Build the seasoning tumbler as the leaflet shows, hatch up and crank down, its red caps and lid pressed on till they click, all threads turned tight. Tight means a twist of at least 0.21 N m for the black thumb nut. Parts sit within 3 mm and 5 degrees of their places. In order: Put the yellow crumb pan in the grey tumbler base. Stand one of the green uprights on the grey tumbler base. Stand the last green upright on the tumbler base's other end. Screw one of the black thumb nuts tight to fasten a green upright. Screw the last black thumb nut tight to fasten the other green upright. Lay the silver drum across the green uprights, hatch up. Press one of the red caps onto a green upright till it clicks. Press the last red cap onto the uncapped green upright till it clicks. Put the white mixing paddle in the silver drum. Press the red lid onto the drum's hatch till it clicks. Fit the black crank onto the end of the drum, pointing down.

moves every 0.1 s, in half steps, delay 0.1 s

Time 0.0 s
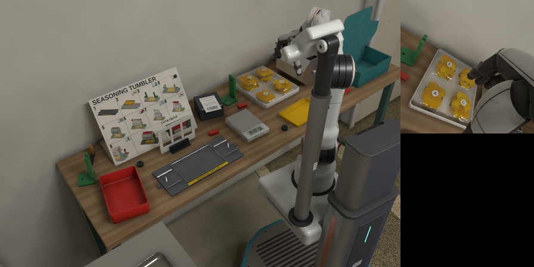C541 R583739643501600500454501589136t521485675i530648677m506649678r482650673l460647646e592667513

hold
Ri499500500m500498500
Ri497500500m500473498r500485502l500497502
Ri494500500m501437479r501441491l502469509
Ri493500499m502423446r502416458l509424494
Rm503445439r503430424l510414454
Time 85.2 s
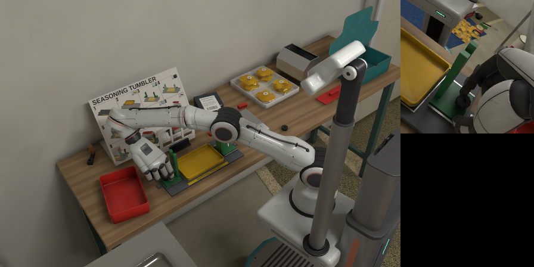C541 R441791528510599509571499429020t521540676i530602679m501560603r484557594l469556585e508720517

R539496471i496488498
R537494487i499493499m500501502
R526496511i501496499m500501502
R525500519m500503503
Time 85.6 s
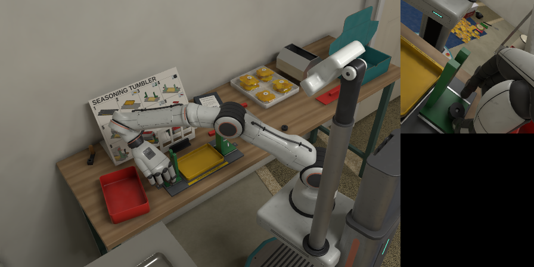C541 R446791525509599510571501429021t518535677i528597679m500559602r484557594l469556585e513709515

R527498519t505506500i500497500m500501502
R503498526t506508499i500498500m500502503
R474498534t505509499m501501502
R466500518t502504499
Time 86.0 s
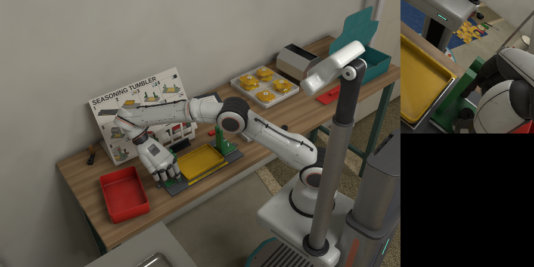C541 R449790529509599509571500429019t521538677i530597679m500559603r484557594l469556585e514708517

R475500491t499499500
R477498481
R476498483i497494499m500501501
R495498478t499499500i496490498m500501501
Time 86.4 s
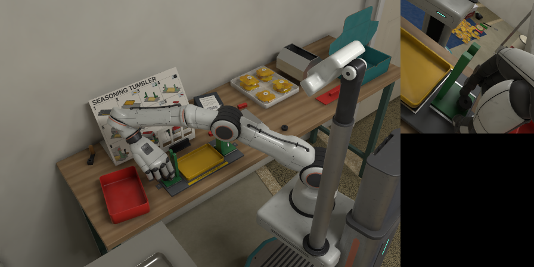C541 R443791530510599509571500429018t522541676i531601679m501560604r484557594l469556585e509718518

R527498472i495487498
R539496477i496489498
R532496496i500495499m500501501
R524496515i501497500m499502503
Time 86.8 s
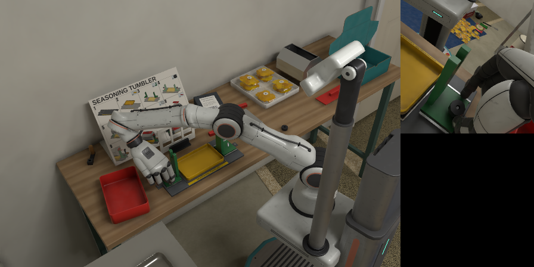C541 R446791525509599510571501429020t519536677i528596678m501559602r484557594l469556585e513709515

R527498519i501498500m499501502
R522498517t505507500m500502503
R504500518t506509499m500501501
R490498517t504509499m500502503
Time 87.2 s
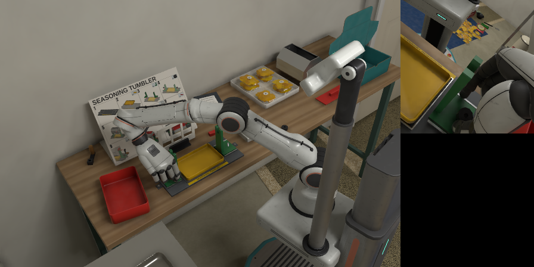C541 R449791528509599510571501429022t520534677i530596679m501559603r484557594l469556585e515707516

R491500511t503506499m500501501
Rt499500500
Rt498497500
hold
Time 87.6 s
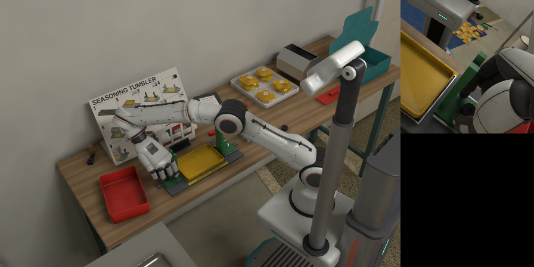C541 R448791530509599509571500429014t523542676i530596679m501559603r484557594l469556585e513710517

R498496502
R487496512
R481498512
R481500496
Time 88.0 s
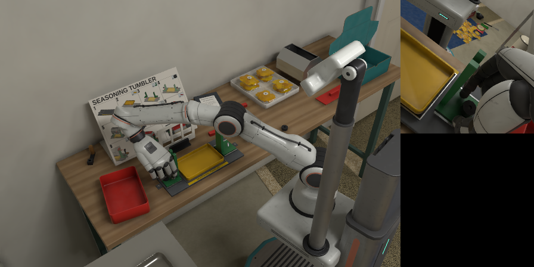C541 R445791532509599509571500429017t522540676i530596679m501559603r484557594l469556585e511714518

R481498480
R475496479i498495499
R482496482i497492498m500501501
R509498479i496488498m500501501
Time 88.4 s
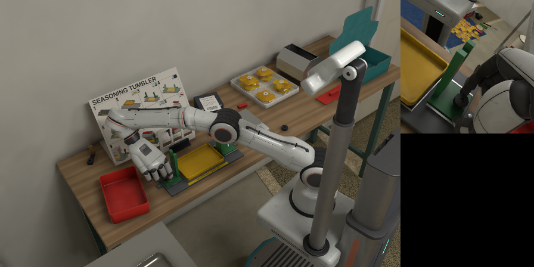C541 R441791528510599509571500429020t522540676i530602680m501560603r484557594l469556585e508719517

R535498471i497488498
R538496481i498493499
R527496505i500496499m500501502
R525498519i501497500m500503503
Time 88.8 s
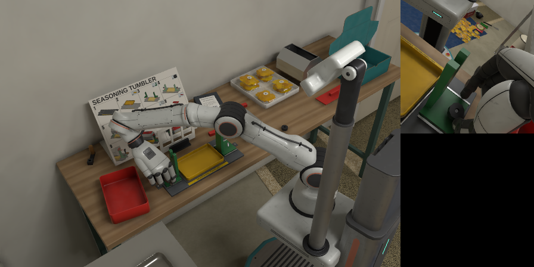C541 R446791525509599510571501429020t518536677i528596678m501559602r484557594l469556585e512710514

R529498519t504505500m500501502
R513498525t505507500m500503503
R480498535t506510499m500501502
R465500525t503507499
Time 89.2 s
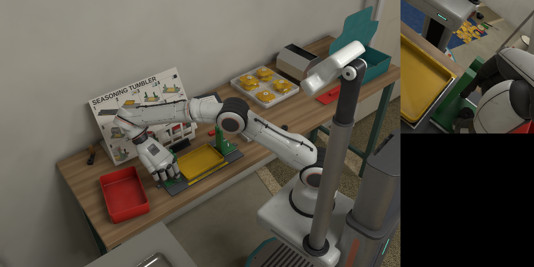C541 R448790530509599509571500429018t521539677i530597679m501559603r484557594l469556585e515707516

R473502495t500501500i499497499
R479498480t498498500
R474496483i498495499
R488496481t499498500i497492498m500501501
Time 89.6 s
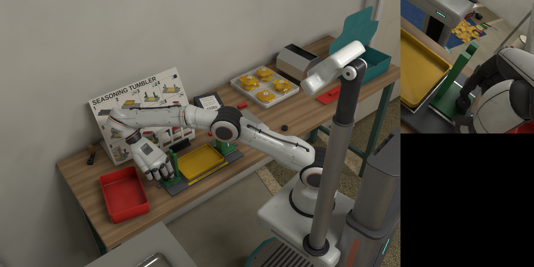C541 R441791529510599509571500429019t522540677i530602680m501560603r484557594l469556585e508720517

R517498476i496487498m500501501
R539496473i497488498
R537496487i499494499
R525496509i501496500m500501502
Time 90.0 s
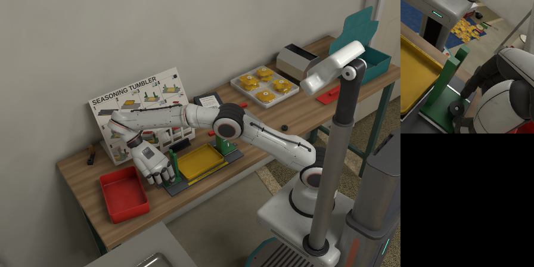C541 R446790525509599510571501429020t519536677i528596678m501559602r484557594l469556585e513710514

R525498519i501497500m500503503
R527498519t505506500m500501502
R512498519t506508499m500503503r499500500
R494498519t505510498i499497499m500501501
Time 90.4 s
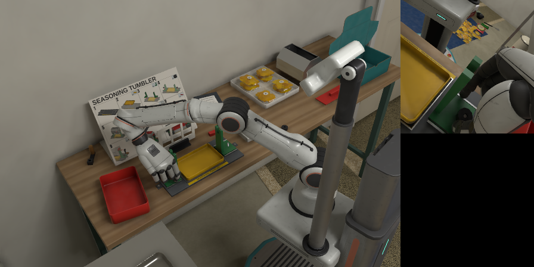C541 R449790529509599509571500429020t521536677i530596679m501559603r484557594l469556585e515707516

R490500513t503508498r500500499
Rt500501500
Rt498498501
Rt498497501
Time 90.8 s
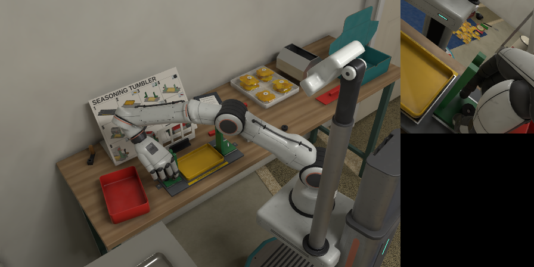C541 R448791530509599509571500429016t522540677i530596678m501559602r484557594l469556585e513710517

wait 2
Ri499498500
Rt500499500
hold
R502498500498500502500
R500498498495500505500
R498498496491500509500
R495498495487500512500
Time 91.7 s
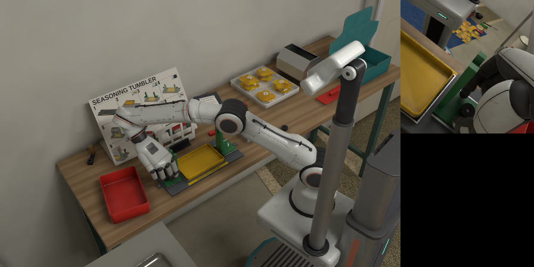C541 R447791530508599508571500429017t521539677i530596679m501559602r484557594l469556585e514709517

R496498497489502511500
R500498498495502507500
R502498498498500502500
hold
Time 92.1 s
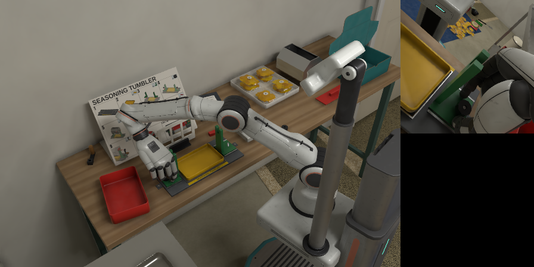C541 R446791529501600501570500429017t521539677i530596679m501559602r484557594l469556585e515707519

hold
Rt500501500i497501500m502502503
Rt500505500i496499500m504502503
Ri495498499r501500500
Rt500505500m503502502
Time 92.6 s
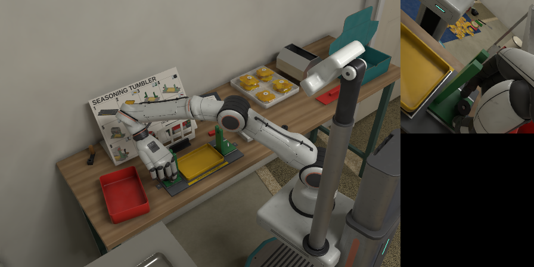C541 R446791528501600501570500429017t522541677i528599679m503560603r484557594l469556585e515707519

Rt500499500i497496499m502502502
Rt500499500m502502502
Ri498498500
Ri498497500m501501501
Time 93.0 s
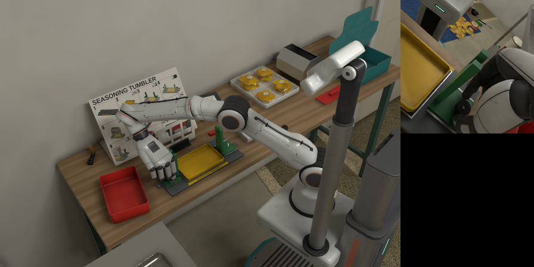C541 R446791528501600501570500429015t521542677i524596678m507562605r485557594l469556585e515707519

hold
Ri499496500m501500500
Ri499496500
Ri499495500m501500500r501500500
Ri499495500
